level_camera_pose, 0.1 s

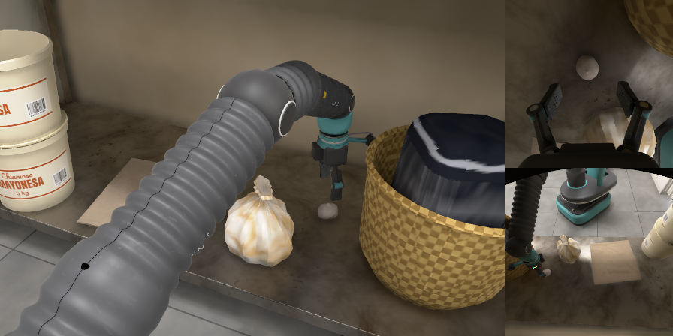R 221 615 826, 10 99 1, 14 -1 -99, 82. Camera 870, 3 57 82, 100 -5 0
R555654457510599501514499401082

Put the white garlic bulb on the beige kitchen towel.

R556656457510599502514500401082
